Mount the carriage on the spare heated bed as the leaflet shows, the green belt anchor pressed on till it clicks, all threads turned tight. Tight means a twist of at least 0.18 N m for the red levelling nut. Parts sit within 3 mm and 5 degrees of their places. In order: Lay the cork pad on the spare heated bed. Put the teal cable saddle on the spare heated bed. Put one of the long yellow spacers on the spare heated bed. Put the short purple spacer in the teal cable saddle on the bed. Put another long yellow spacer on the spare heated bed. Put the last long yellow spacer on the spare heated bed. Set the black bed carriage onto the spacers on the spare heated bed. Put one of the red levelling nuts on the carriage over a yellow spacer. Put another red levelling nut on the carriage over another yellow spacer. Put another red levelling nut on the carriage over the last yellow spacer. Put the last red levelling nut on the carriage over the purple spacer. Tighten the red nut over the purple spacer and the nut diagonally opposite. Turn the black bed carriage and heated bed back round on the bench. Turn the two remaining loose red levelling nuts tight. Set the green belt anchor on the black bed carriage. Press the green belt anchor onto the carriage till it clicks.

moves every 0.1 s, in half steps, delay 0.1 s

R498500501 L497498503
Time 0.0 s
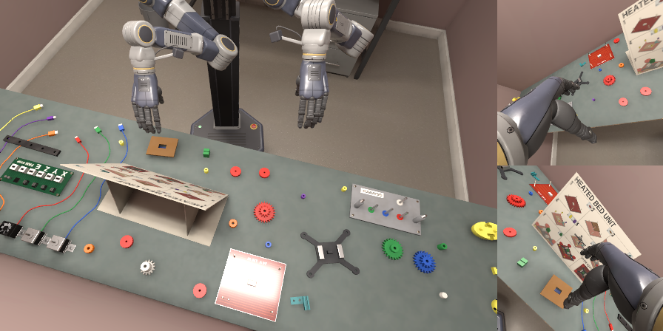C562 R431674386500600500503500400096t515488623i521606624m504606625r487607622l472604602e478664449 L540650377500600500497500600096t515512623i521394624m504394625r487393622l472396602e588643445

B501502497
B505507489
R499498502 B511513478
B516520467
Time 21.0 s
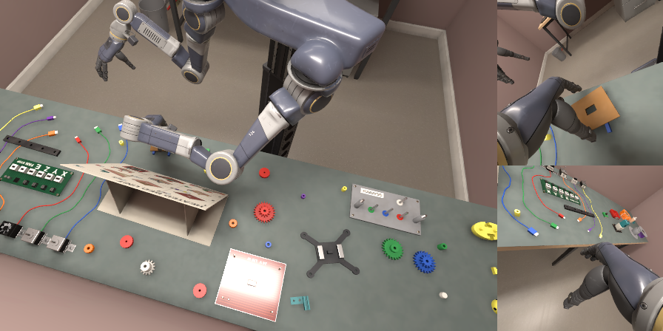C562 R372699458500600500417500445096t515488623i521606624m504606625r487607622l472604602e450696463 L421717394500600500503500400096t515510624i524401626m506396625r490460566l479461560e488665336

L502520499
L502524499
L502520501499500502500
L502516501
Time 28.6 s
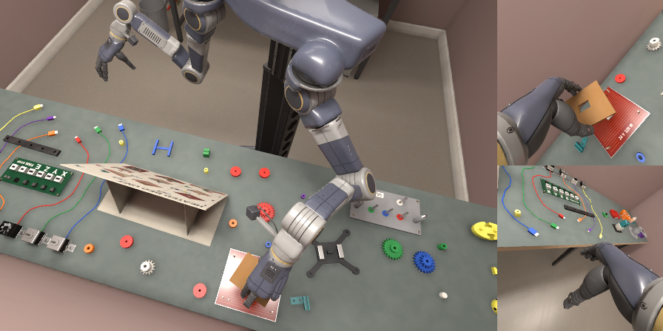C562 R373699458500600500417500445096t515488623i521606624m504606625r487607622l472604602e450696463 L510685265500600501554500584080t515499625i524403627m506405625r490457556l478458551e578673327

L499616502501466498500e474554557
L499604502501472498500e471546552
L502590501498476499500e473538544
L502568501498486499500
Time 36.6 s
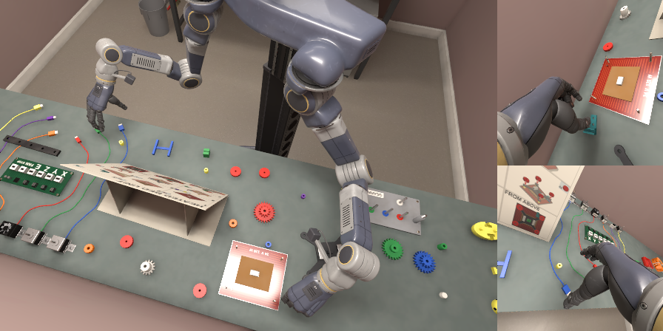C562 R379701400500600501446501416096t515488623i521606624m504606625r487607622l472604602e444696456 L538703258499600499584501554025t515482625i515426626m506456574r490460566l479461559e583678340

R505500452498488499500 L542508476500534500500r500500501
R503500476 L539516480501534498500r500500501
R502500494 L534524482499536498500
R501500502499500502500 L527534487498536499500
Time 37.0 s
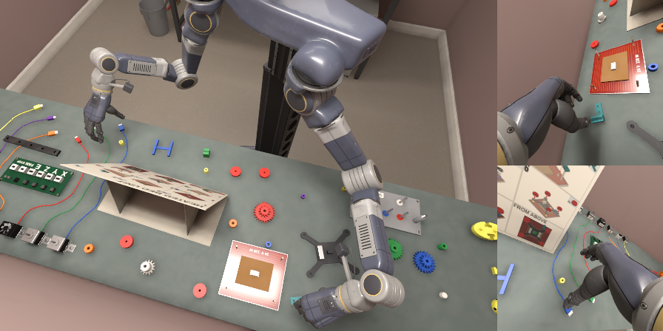C562 R380701391500600500453500412096t515488623i521606624m504606625r487607622l472604602e439694454 L547706252500600500596500529022t515480625i515428626m506456574r490460567l479461559e585671332

L519540491500534500500
L509544496500522500500
L504542501498510499500
L501526504
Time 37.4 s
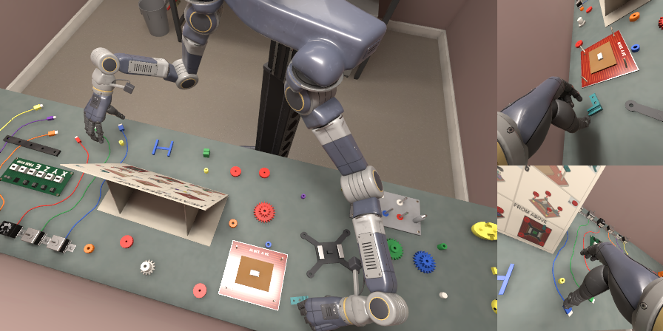C562 R380701391500600500453500412096t515488623i521606624m504606625r487607622l472604602e440694454 L550716250499600500600501509023t515480625i515428626m506456574r490460567l479461559e582667325

hold
hold
hold
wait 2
R499500504
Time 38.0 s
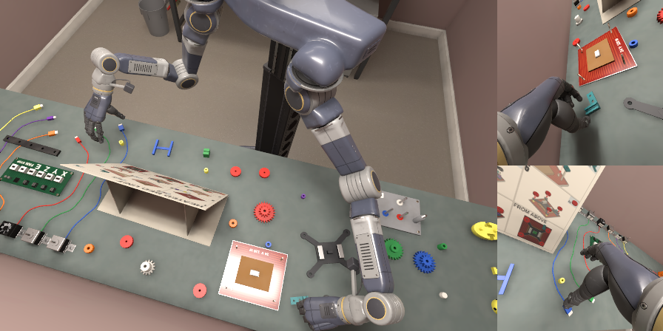C562 R380701391500600500453500412096t515488623i521606624m504606625r487607622l472604602e440694454 L550718250500600499600500509023t515480625i515428626m506456574r490460567l479461559e581668325

L499496502
R499500504
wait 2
R490480514500506500500e481492509 L499512504t500495500i500505500
R478458527500514500500 L499526504t500494500i500506500e498502499
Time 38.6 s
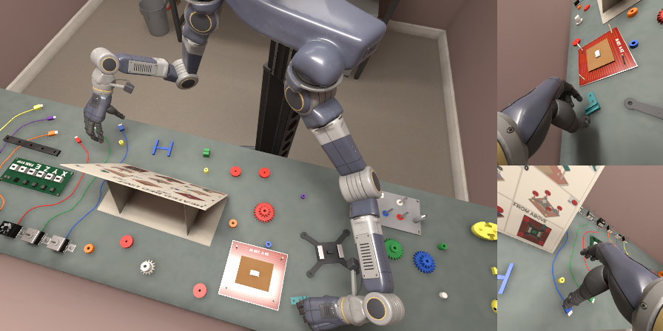C562 R380701391500600500453500412096t515488623i521606624m504606625r487607622l472604602e440694454 L550718250500600499600500509023t515480625i515428626m506456574r490460567l479461559e581668325

R467440538500522500500 L499528504t500494500i500507500
R462430541498526499500 L499524504500500500500t500495500i500507500
R461430543498526499500 L499520504t500495500i500507500
R466434540500524500500 L499514502t500495500i500507500
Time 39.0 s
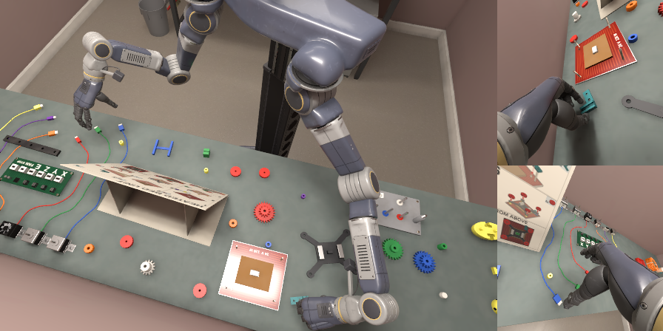C562 R373689398500600500440500420096t515488623i521606624m504606625r487607622l472604602e431690456 L550724250500600500600500509012t515473625i515435626m506456574r490460567l479461559e580669325

R471444536500518500500 Lt500495500i501507500
R478458527500514500500 Lt500495500i501507500
R487478515 Lt500495499i501506498r500500499
R496492505 Lt501490497i502510496m500500498r500500497l500500498
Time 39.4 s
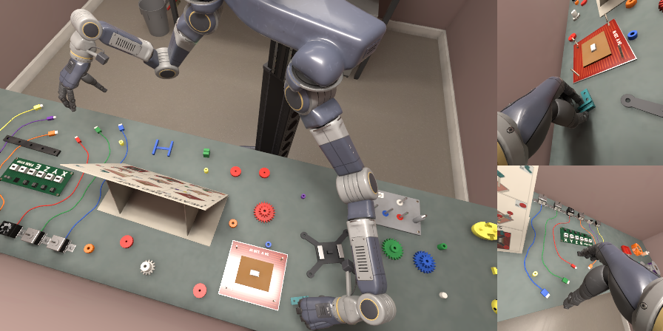C562 R366677406500600500429499430096t515488623i521606624m504606625r487607622l472604602e423684457 L550726250500600500600500509005t515469625i516441627m506456574r490460567l479461559e579669325

R501498502500500500500 Lt501486495i502514494m500500497
L499498502m500500497r500500497l501500497
L499484502i502513495m500500497r500500497
R499500502 L501466502m500500497r500500497l501499497
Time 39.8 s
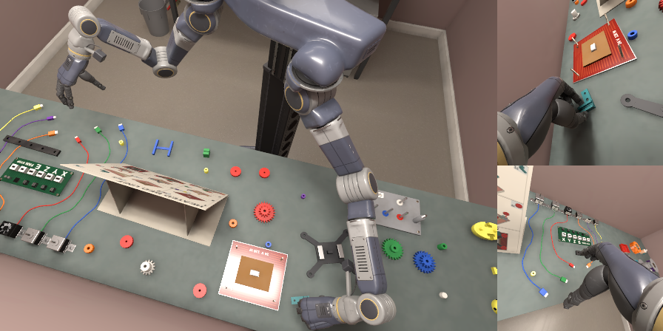C562 R366676406500600500428500431096t515488623i521606624m504606625r487607622l472604602e422683457 L550726250500600500600500509004t515468624i516443626m506456571r490460563l479461557e579669325

L501446502500502500500t502487496m500500497r500500497
L497430503500504500500
L489418511500510500500m500500497r500500497l500500498
L477414523500514500500e516476494
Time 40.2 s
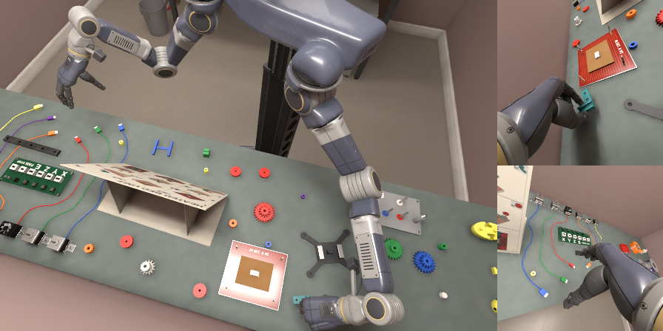C562 R366676406500600500428500431096t515488623i521606624m504606625r487607622l472604602e422683457 L549715250500600500600500507004t515468624i516443626m506456568r490460560l479460554e581667325

L461422535500516500500m500500497r500499498l500500498
R501500502 L446434545502516501500
L438444551502516501500m500500497r499499499l500499499
L435450555500516500500
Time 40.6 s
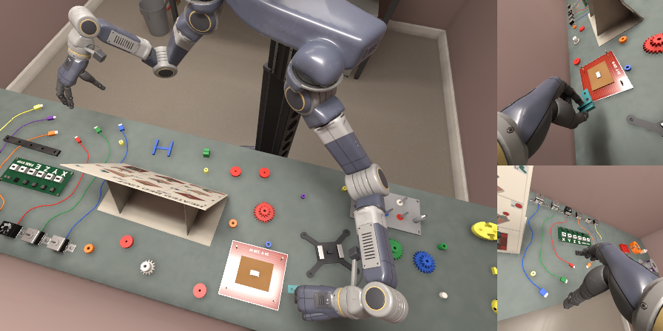C562 R366676406500600500428500431096t515488623i521606624m504606625r487607622l472604602e422683457 L541698257500600500600500496004t515468624i516443626m506456565r491459558l479460552e584664325

L435454557500516500500e497502497
L435456555502514501500m500499500r500499499l500499499e496498493
L443460549502514501500e493496490
L449464542499512502500
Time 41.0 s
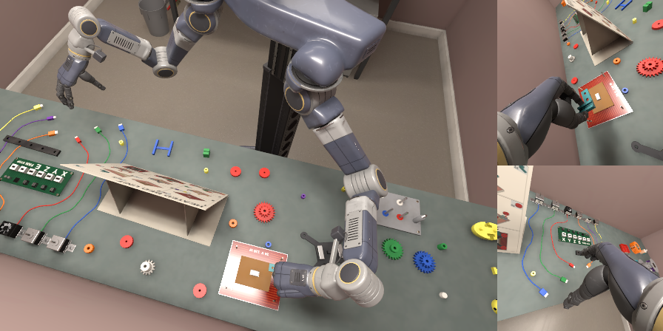C562 R366677406500600500428500431096t515488623i521606624m504606625r487607622l472604602e422684457 L527688269501600500599499484004t515468624i516443626m506455563r490459557l478459551e583665324

L459470534499510502500r500498499
L470476527502508501500
L483486516
hold
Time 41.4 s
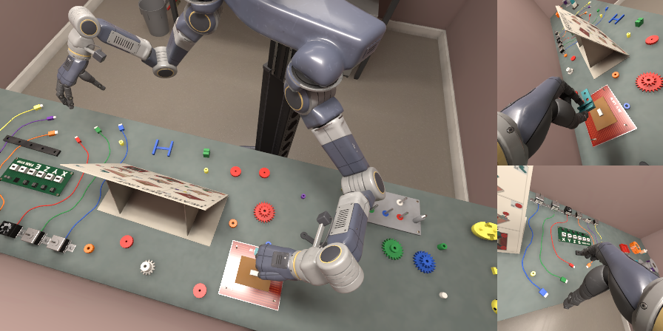C562 R366676406500600500428500431096t515488623i521606624m504606625r487607622l472604602e422683457 L517681276500600500597500476005t515468624i516443626m506455563r490457556l478458550e581664322

hold
hold
hold
hold
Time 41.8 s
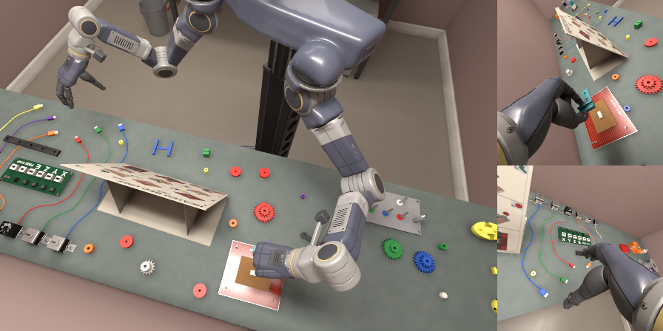C562 R366676406500600500428500431096t515488623i521606624m504606625r487607622l472604602e422683457 L516681277500600500597500476005t515468624i516443626m506455563r490457556l478458550e581664322

hold
L502500501
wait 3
R501504502 L501502502
R501516502e498514501 L501516502e502516501
R501532502e495532503 L501532502e502532499
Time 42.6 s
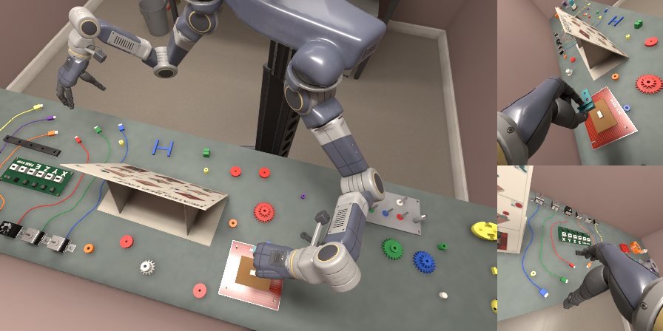C562 R366677406500600500428500431096t515488623i521606624m504606625r487607622l472604602e422684457 L516682277500600500597500476005t515468624i516443626m506455563r490457556l478458550e581664322

R499544502e498544501 L499544502e500544500
R499550502e504546499 L499548502e498548501
R501550502e504544499 L501548502e497546503
R501542502e501540498 L501540502e500542500
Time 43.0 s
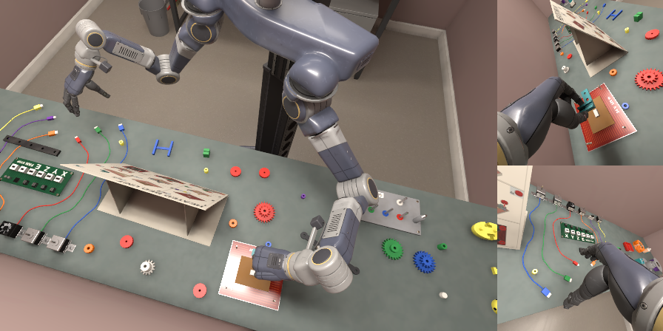C562 R366688406500600500428500431096t515488623i521606624m504606625r487607622l472604602e422693457 L516692277500600500597500476005t515468624i516443626m506455563r490457556l478458550e581673322

R501532502e494536498 L501532502e501536498
R501518502e490524499 L501518502e502526494
hold
hold
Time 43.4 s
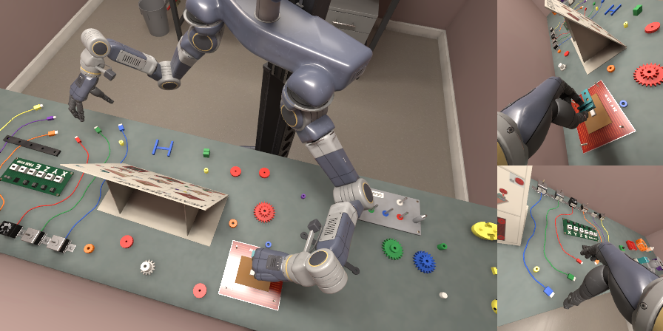C562 R366694406500600500428500431096t515488623i521606624m504606625r487607622l472604602e422701457 L516699277500600500597500476005t515468624i516443626m506455563r490457556l478458550e581681322

hold
hold
hold
L487506488
L472512474
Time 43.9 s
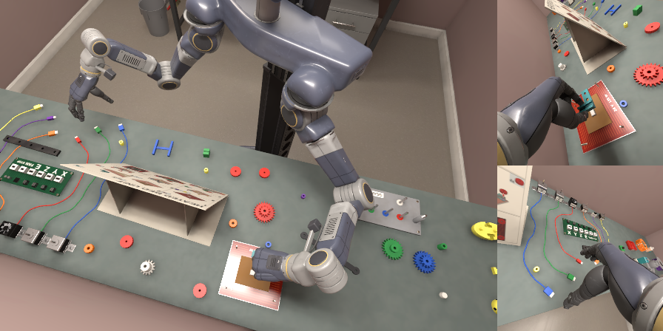C562 R366694406500600500428500431096t515488623i521606624m504606625r487607622l472604602e422701457 L516698277500600500597500476005t515468624i516443626m506455563r490457556l478458550e581681322

L459518462
L451522453499498502500
L446524448
L444526447e452478462
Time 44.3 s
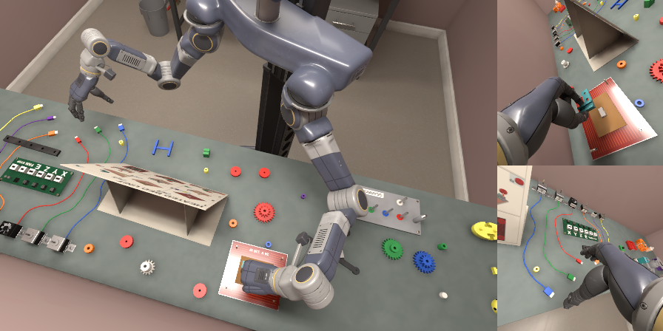C562 R366694406500600500428500431096t515488623i521606624m504606625r487607622l472604602e422701457 L508702268500600501597501476005t515468624i516443626m506455563r490457556l478458550e574680316

L449528453498498499500
L461532462
L475534477t503487496i502512496
L488532490
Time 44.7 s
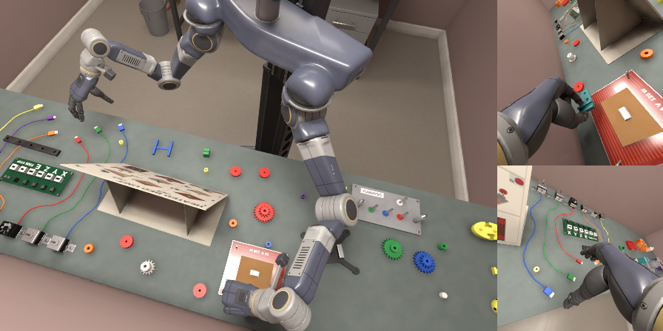C562 R366694406500600500428500431096t515488623i521606624m504606625r487607622l472604602e422701457 L496710257500600501597500477005t515468624i516443626m506455563r490457556l478458550e563676308

L496520499
L500506500
hold
hold
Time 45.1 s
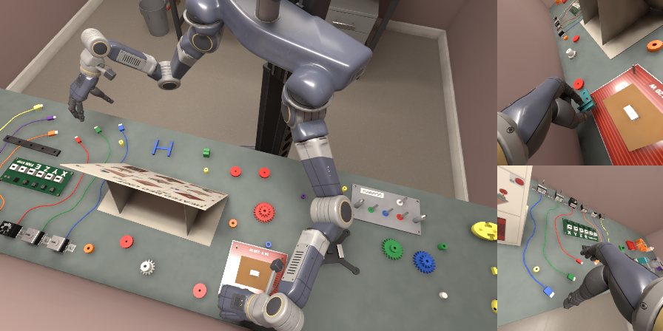C562 R366694406500600500428500431096t515488623i521606624m504606625r487607622l472604602e422701457 L495714256500600500597500478005t517468624i516442626m506455563r490457556l478458550e562677308

L501498502
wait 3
L501498504t500487496i502513495
hold
L501498502
hold
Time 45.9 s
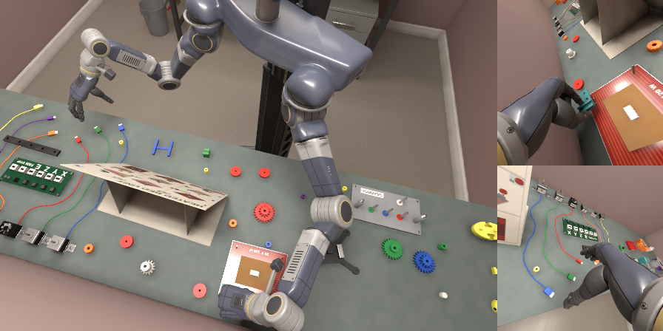C562 R366694406500600500428500431096t515488623i521606624m504606625r487607622l472604602e422701457 L495714256500600500597500478004t516468624i516442626m506455563r490457556l478458550e562677309

L502500501501502502500
L502504501501508504500
L501510502499508502500
L501512502
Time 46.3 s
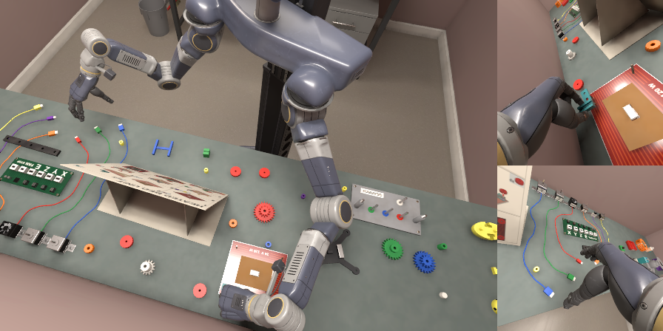C562 R366694406500600500428500431096t515488623i521606624m504606625r487607622l472604602e422701457 L495714256498600501597502475004t516468624i516442626m506455563r490457556l478458550e562677308

L501514502
L501520502
L501524502
L501526502
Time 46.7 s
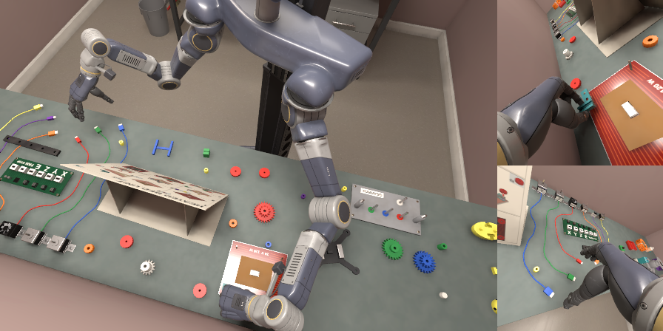C562 R366694406500600500428500431096t515488623i521606624m504606625r487607622l472604602e422701457 L495718256498600501596502473004t516468624i516442626m506455563r490457556l478458550e561679309

L501524502
L501520502
L499514502
hold
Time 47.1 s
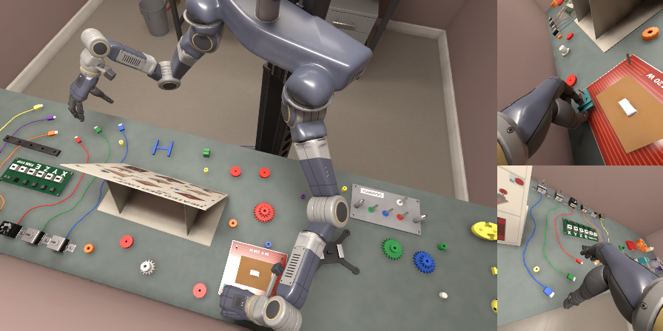C562 R366694406500600500428500431096t515488623i521606624m504606625r487607622l472604602e422701457 L496724256498600501596502474004t516468624i516442626m506455563r490457556l478458550e560681310

hold
hold
Lt500494498i501507498
L502496501t500501500i500501500
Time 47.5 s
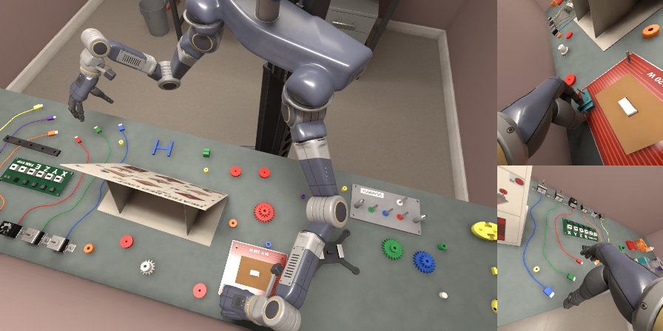C562 R366694406500600500428500431096t515488623i521606624m504606625r487607622l472604602e422701457 L495725256498600501596502474004t516468624i516442626m506455563r490457556l478458550e560681310

Lt500501500i500498500
L501494502t500502500i500497500
L501480502t500503500i499496500
L501462502t500507500i499491500m500500502r500501502l500501501e507482490
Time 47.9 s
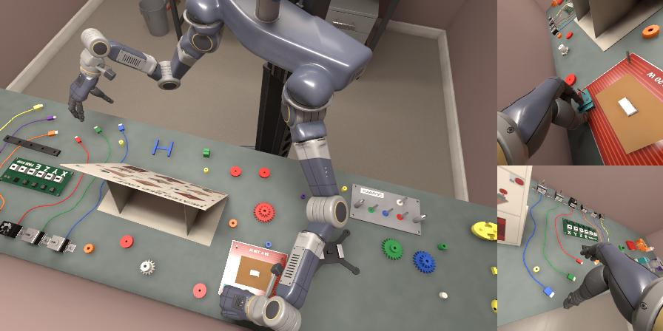C562 R366694406500600500428500431096t515488623i521606624m504606625r487607622l472604602e422701457 L495724256498600501596502474008t515470624i516440626m506455563r490457556l478458550e560681310

L499444504500494500500t500504500m500503504r500504504l500501503
L495430509500486500500i500496499m500501504r500501505l501502506
L483426524500476500500m500501507r500501503
L468432541500470500500r500499504l500500502
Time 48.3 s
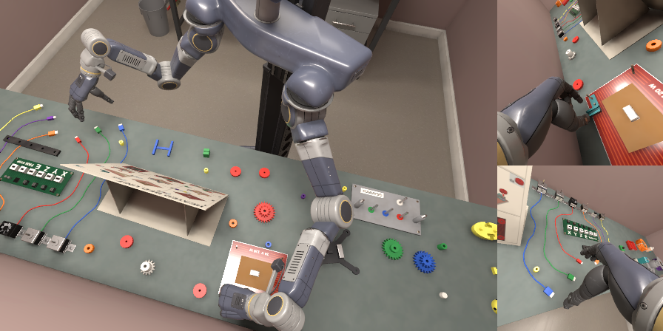C562 R366694406500600500428500431096t515488623i521606624m504606625r487607622l472604602e422701457 L495713257498600500598502478016t515475624i515432626m506457567r490459559l478460554e563678309

L453450558501466498500m500500505r500500504l500500502e516508511
L446468566501466498500
L446480568500468500500m500500502r500500502l500500502
L449486563500470500500l500500502
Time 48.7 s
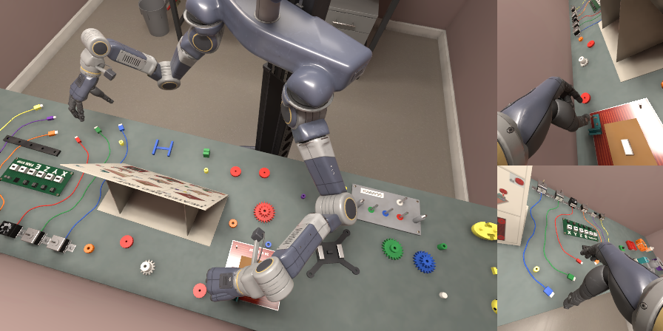C562 R366694406500600500428500431096t515488623i521606624m504606625r487607622l472604602e422701457 L484701270500600500600500506016t515475624i515432625m506457573r490459564l478461558e566681312

L459490551500474500500r500501501
L468490539502480501500r500501501
L483494522502490501500
hold
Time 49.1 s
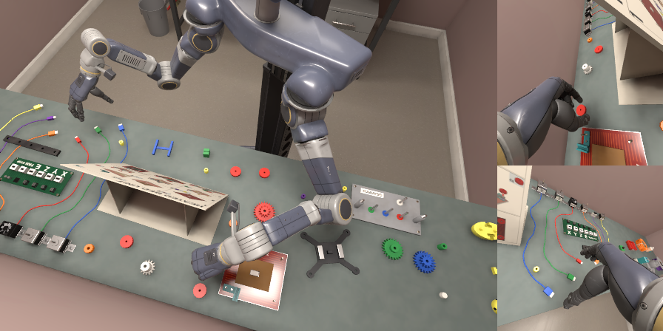C562 R366694406500600500428500431096t515488623i521606624m504606625r487607622l472604602e422701457 L476699279500600500597500522016t515475624i515432625m506457574r490460566l478461559e564683313

L501500502
hold
L501498502
R501490502e501488498 L502488501e503484497
R501474502e498472499 L502472501e503468497
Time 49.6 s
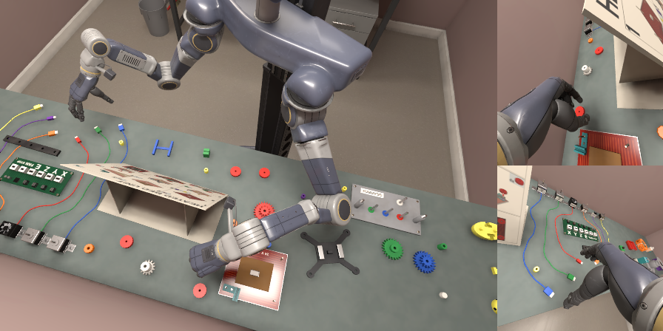C562 R366694406500600500428500431096t515488623i521606624m504606625r487607622l472604602e422701457 L475699280500600500597500523016t515475624i515432625m506457574r490460566l478461559e564683312

R502458501e496460499 L502460501e501460498
R502450501e492454498 L501450502e497456497
R501450502e492454498 L501450502e497454497
R501456502e496458499 L501456502e499458498
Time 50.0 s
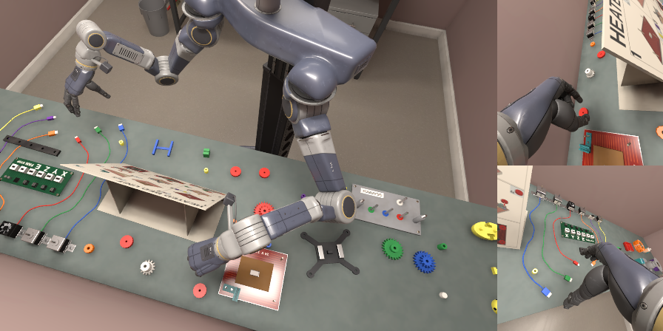C562 R366685406500600500428500431096t515488623i521606624m504606625r487607622l472604602e421693457 L475690280500600500597500523016t515475624i515432625m506457574r490460566l478461559e564675312

R502464501e501462498 L502462501e498462499
R502470501e504464499 L502468501e499464502
R502480501e508472500 L502480501e501474504
R501492502
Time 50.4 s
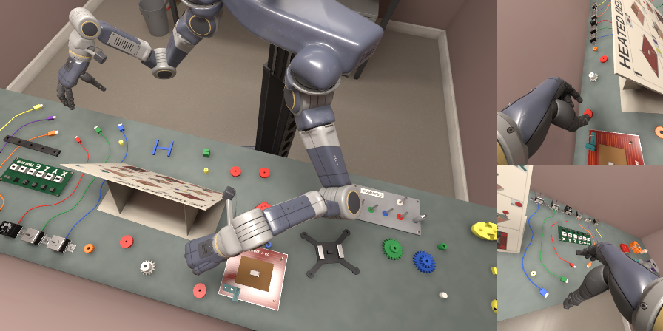C562 R366676406500600500428500431096t515488623i521606624m504606625r487607622l472604602e421683457 L475681280500600500597500523016t515475624i515432625m506457574r490460566l478461559e564665312

hold
hold
hold
hold
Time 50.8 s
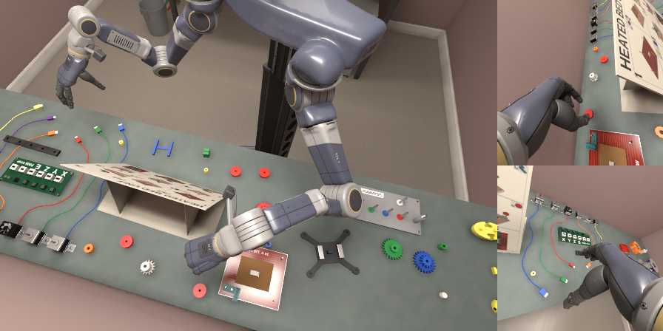C562 R366676406500600500428500431096t515488623i521606624m504606625r487607622l472604602e422683457 L475681280500600500597500523016t515475624i515432625m506457574r490460566l478461559e564665312

B497502504
L501498502 B490507517
B480514535
B471521550
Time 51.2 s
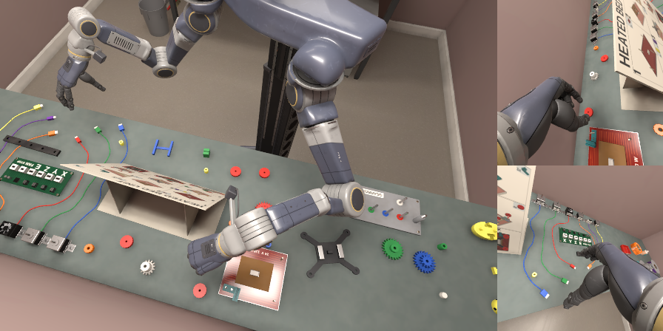C562 R368677401501600499431500428096t515488623i521606624m504606625r487607622l472604602e425683453 L482681279500600500596500526016t515475624i515432625m506457574r490460566l478461559e575665316

B465525559
B463525561
B466523556
B473518545
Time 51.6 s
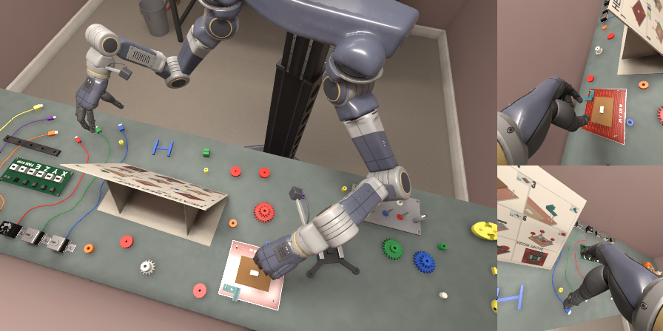C562 R392675381500600500443500418096t515488623i521606624m504606625r487607622l472604602e436683442 L524681278499600500591501541016t515475624i515432625m506457574r490460566l478461559e604665327

B483512530
B494504513
hold
hold
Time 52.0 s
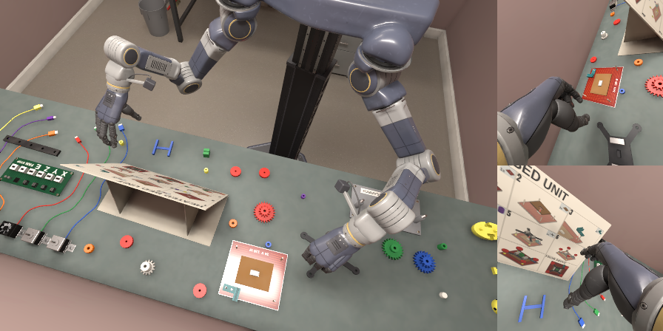C562 R406676371500600500451500413096t515488623i521606624m504606625r487607622l472604602e444683436 L547681281499600500587501550016t515475624i515432625m506457574r490460566l478461559e622665337

hold
hold
hold
hold
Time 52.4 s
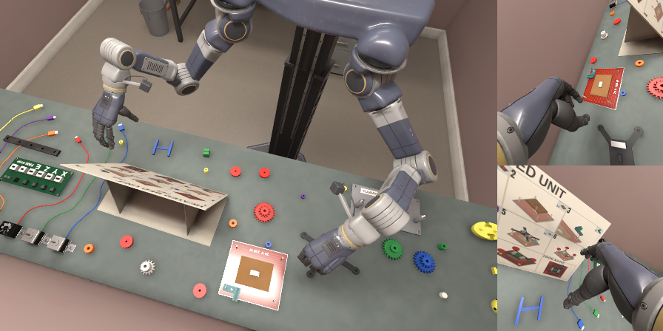C562 R405676371500600500451500413096t515488623i521606624m504606625r487607622l472604602e444683436 L545681281500600500587500550016t515475624i515432625m506457574r490460566l478461559e622665337

hold
hold
hold
hold
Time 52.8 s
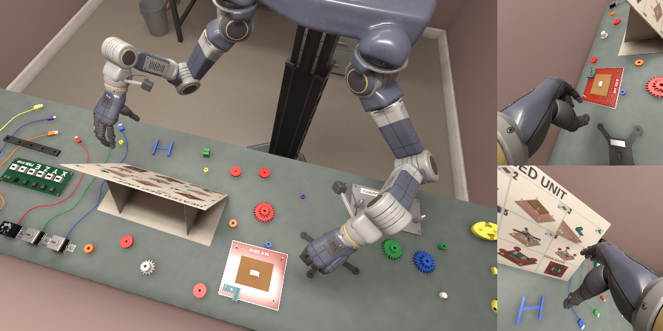C562 R405676371500600500451500413096t515488623i521606624m504606625r487607622l472604602e444683436 L546681281500600500587500550016t515475624i515432625m506457574r490460566l478461559e622665337

Lt500504501i500494502m500500505
Lt499515502i502485502m499495523
Lt500527501i505473501m497471544
Lt500530498i506474499m498451543
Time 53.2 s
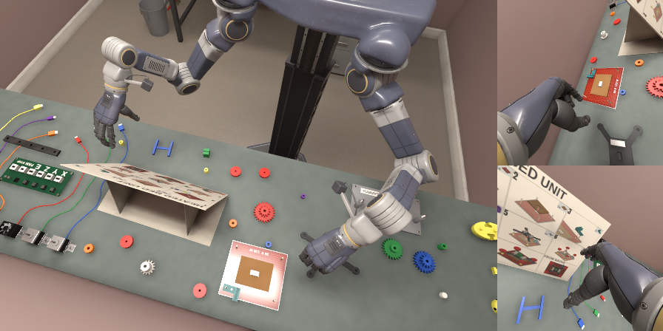C562 R405676371500600500451500413096t515488623i521606624m504606625r487607622l472604602e444683436 L546681281500600500587500550025t515481626i516424627m507457583r490460566l478461559e622665337

Lt500522497i506480497m501446524
Lt500511497m503468505
Lm502483500
Lm501493500
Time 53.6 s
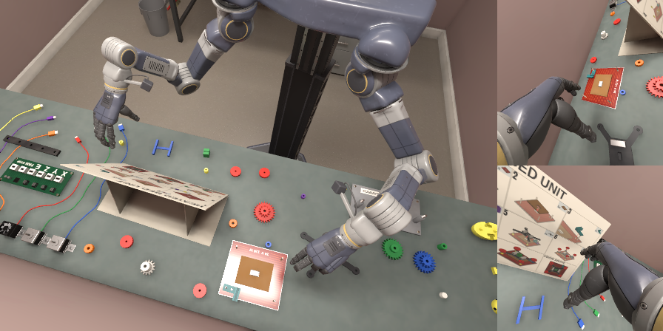C562 R405676371500600500451500413096t515488623i521606624m504606625r487607622l472604602e444683436 L546681281500600500587500550096t515511623i523396625m505400626r490460566l478461559e622665337

hold
R499502504 L498500506t500492501i501504501m500504499
R486514513500496500500 L484504520500496500500t500483502i501512501m500512500
R472528525500490500500 L465508538500492500500t500484501i500513501m500511500
